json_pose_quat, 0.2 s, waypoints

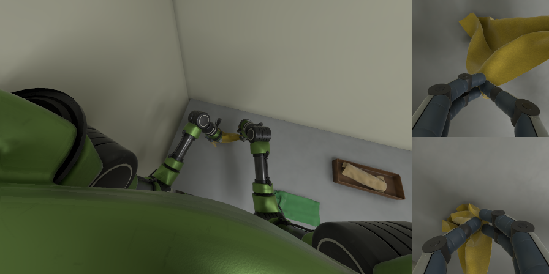R 500 -67 983, 15 0 -99, -79 -60 -12, 0, tips 0 -8 146, 12 7 148, -12 8 147. L 428 81 980, 18 0 -98, -20 -98 -4, 0, tips 0 8 145, 12 -2 145, -12 -5 147. Base. Head 18 66. Camera 90 18 1764, 39 13 -91, 30 -95 0
{"right": {"position": [0.500, -0.067, 0.983], "rotation": [0.035, -0.892, 0.445, -0.065], "gripper": 0.000, "thumb": [0.000, -0.008, 0.146], "index": [0.012, 0.007, 0.148], "middle": [-0.012, 0.008, 0.147]}, "left": {"position": [0.428, 0.081, 0.980], "rotation": [0.011, -0.991, 0.101, -0.091], "gripper": 0.000, "thumb": [0.000, 0.008, 0.145], "index": [0.012, -0.002, 0.145], "middle": [-0.012, -0.005, 0.147]}, "base": [0.000, 0.000, 0.000], "head": [0.310, 1.145]}

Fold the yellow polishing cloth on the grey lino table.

{"right": {"position": [0.506, -0.059, 1.007], "rotation": [0.038, -0.894, 0.441, -0.074], "thumb": [0.000, 0.003, 0.141], "index": [0.012, -0.004, 0.143], "middle": [-0.012, 0.001, 0.144]}, "left": {"position": [0.431, 0.087, 1.004], "rotation": [0.013, -0.990, 0.095, -0.099], "thumb": [0.000, -0.001, 0.141], "index": [0.012, 0.001, 0.144], "middle": [-0.012, 0.003, 0.143]}}
